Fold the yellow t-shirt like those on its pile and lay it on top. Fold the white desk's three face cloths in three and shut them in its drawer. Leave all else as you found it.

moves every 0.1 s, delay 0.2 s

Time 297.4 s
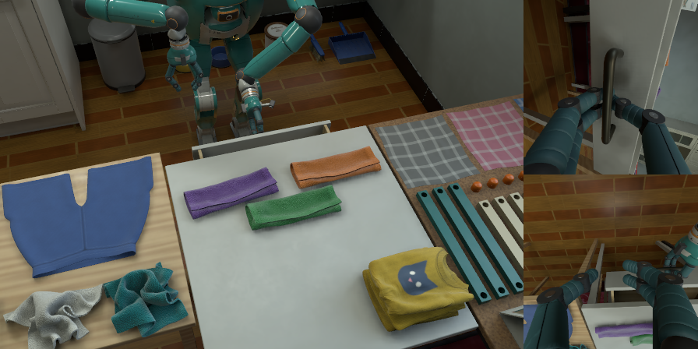C552 R446780562505599484596500528034t500474645i512525646m488525646e372725595 L509821545526535410510406467000t500502642i512497644m488498645e547750613

L494499522
L494499522
L495499522
L495499521
L495499521
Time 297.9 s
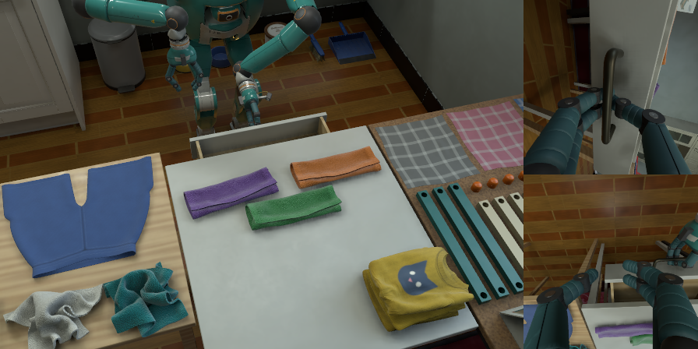C552 R446780562505599484596500528034t500474645i512525646m488525646e372725595 L507821555526535410510406467000t500502642i512497644m488498645e546750613

L495499521
L495499519
L496499516
L497499513
L498499510
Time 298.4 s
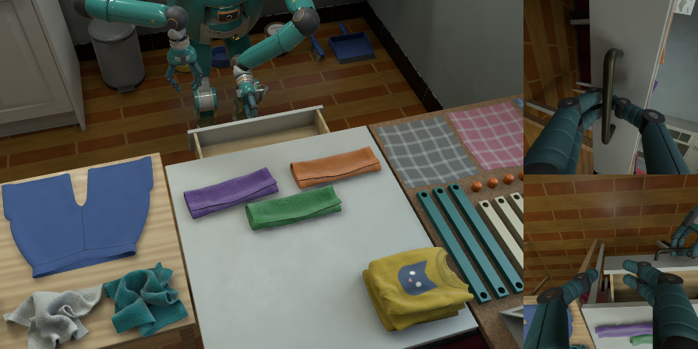C552 R446780562505599484596500528034t500474645i512525646m488525646e372725595 L504821564526534410510406467000t500501642i512497644m488498645e545752613

hold
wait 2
L499499505
L498499507
L498499509
L498499510
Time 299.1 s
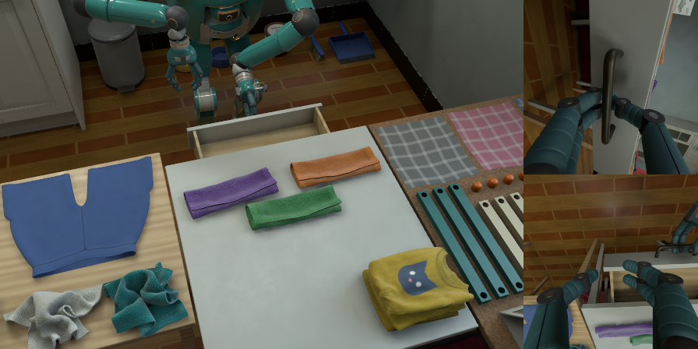C552 R446780562505599484596500528034t500474645i512525646m488525646e372725595 L504821566526534410510406467000t500501642i512497644m488498645e544752613

L498499510
L498499510
L498499510
L498499510
L498499510
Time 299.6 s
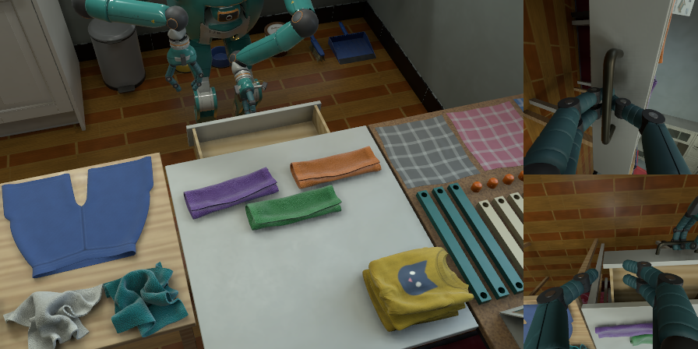C552 R446780562505599484596500528034t500474645i512525646m488525646e372725595 L503821568526534410510406467000t500501642i512497644m488498645e544753613

L498499509
L498499509
L498499510
L498499510
L498499510
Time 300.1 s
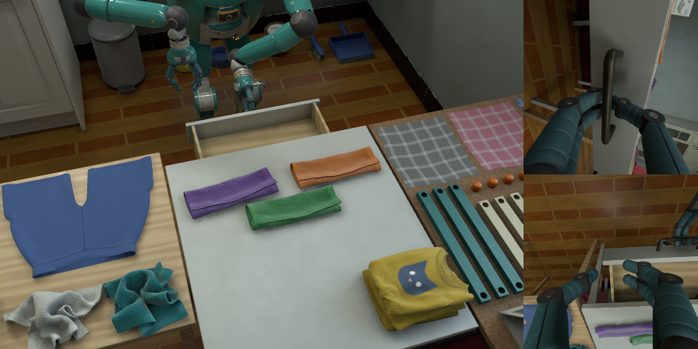C552 R446780562505599484596500528034t500474645i512525646m488525646e372725595 L502821571526534410510406467000t500501642i512497644m488498645e543754613

L498499510
L498499510
L498499510
L498499509
L498499510
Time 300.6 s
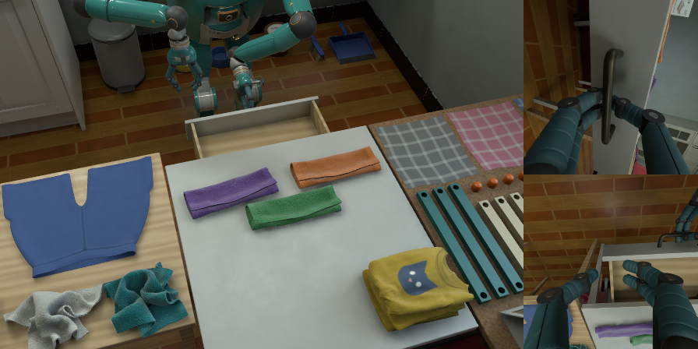C552 R446780562505599484596500528034t500474645i512525646m488525646e372725595 L501821574526534410510406467000t500501642i512497644m488498645e542755613

L498499510
L498499510
L498499509
L498499510
L498499510
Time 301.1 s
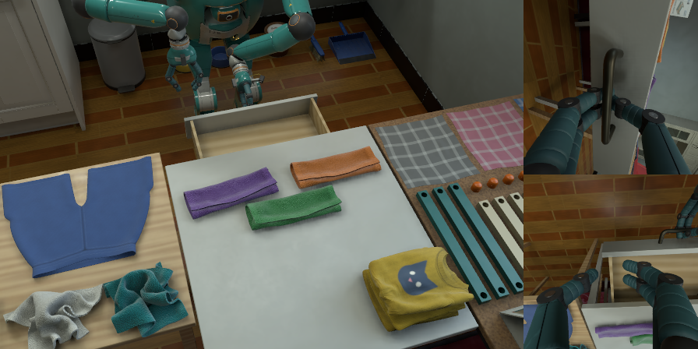C552 R446780562505599484596500528034t500474645i512525646m488525646e372725595 L500821578526534410510406467000t500501642i512497644m488498645e541756613

L498499510
L498499510
L498499510
L498499509
L498499509
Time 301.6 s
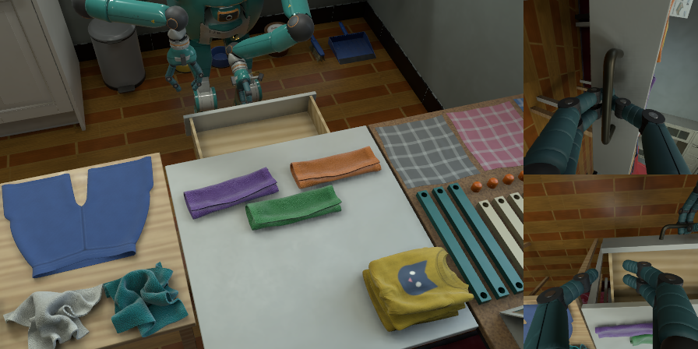C552 R446780562505599484596500528034t500474645i512525646m488525646e372725595 L499821581526535410510406467000t500501642i512497644m488498645e540757613

L498499510
L498499510
L498499510
L498499510
L498499510
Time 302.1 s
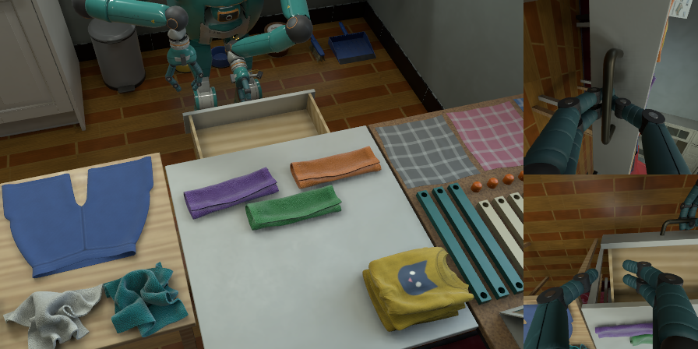C552 R446780562505599484596500528034t500474645i512525646m488525646e372725595 L498821584526534410510406467000t500501642i512497644m488498645e539759613

L498499510
L498499509
L498499509
L498499510
L498499510
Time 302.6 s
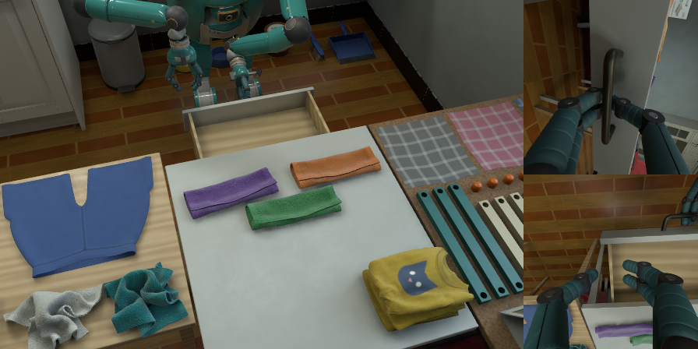C552 R446780562505599484596500528034t500474645i512525646m488525646e372725595 L498821586526534410510406467000t500501642i512497644m488498645e538760613

L498499510
L498499510
L498499510
L498499509
L498499510
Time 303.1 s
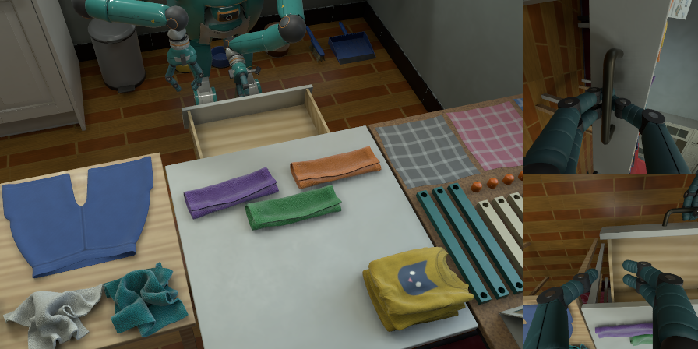C552 R446780562505599484596500528034t500474645i512525646m488525646e372725595 L496821590526534410510406467000t500501642i512497644m488498645e531756611

L498499513m500519489
L500499501500500500500
Lt500479486
Li500516491
Lt500481487
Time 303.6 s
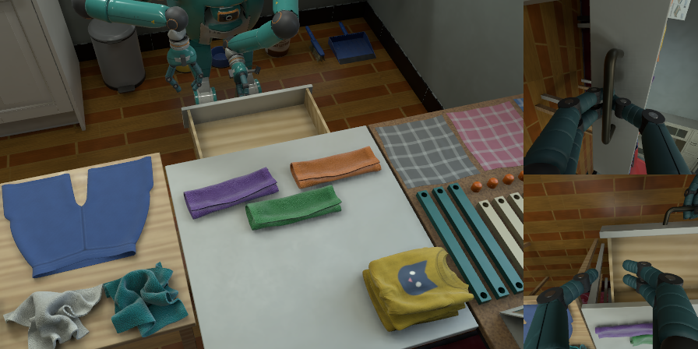C552 R446780562505599484596500528034t500474645i512525646m488525646e372725595 L497821590526534410510406468000t500501642i512498644m488498645e528753611

hold
L500500501500500500500
hold
hold
hold
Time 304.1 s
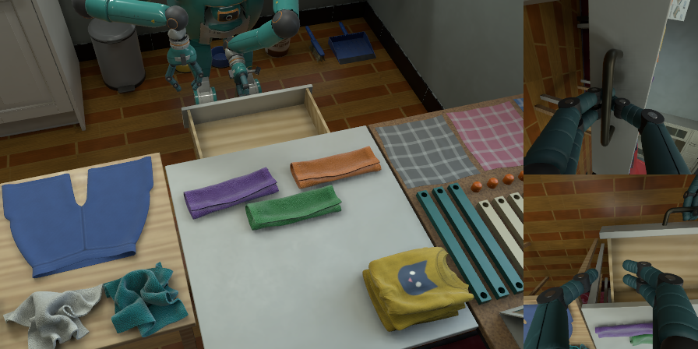C552 R446780562505599484596500528034t500474645i512525646m488525646e372725595 L497821589527533410510406468000t500500641i512498644m488499644e528753611

L500500500
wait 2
Lt500482487i500515491
Lm500517490
Lt500495496i500504498m500505497
Lt500508503i500494503m500494502
Lt500517503i500485503m500485502
Lt500524503i500479502m500477502
Li500482501
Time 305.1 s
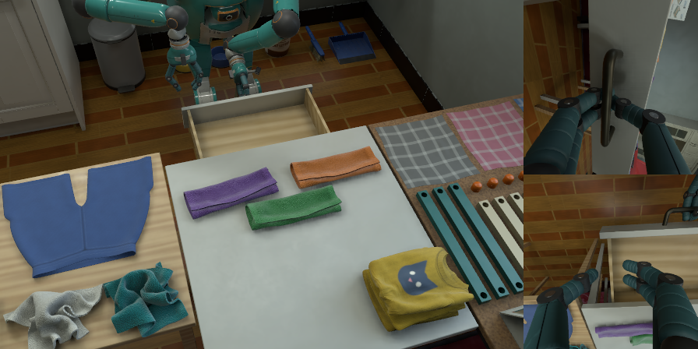C552 R446779562505599484596500528034t500474645i512525646m488525646e372725595 L497821589526534410510406468000t500503642i512496644m488497645e528753611

Lm500489501
Lt500506501m500496500
Lt500505502i500499500m500499500
Lt500505502
Lt500505503
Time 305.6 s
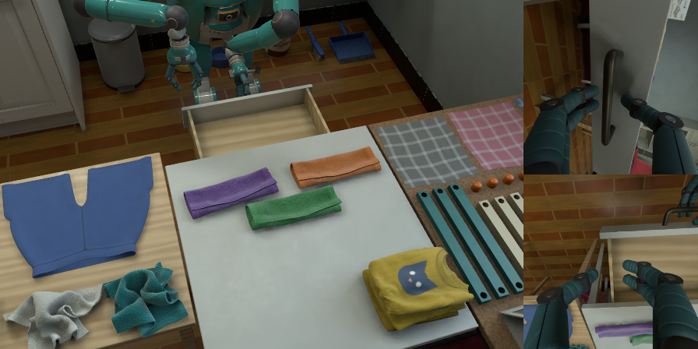C552 R446779562505599484596500528034t500474645i512525646m488525646e372725595 L497821590526534410510406468031t500523644i512475647m488475647e528753611

Li500501500m500501500
hold
Lt500506502
Rt500501500 L500499502t500507502
R500500499t500506499i500496500m500496500 L497497509e484491500
R500500498t500502500i500499500m500499500 L495495517t500505501e466482502
R500500497t500506498i500495499m500495499 L495493521t500498499e461479504
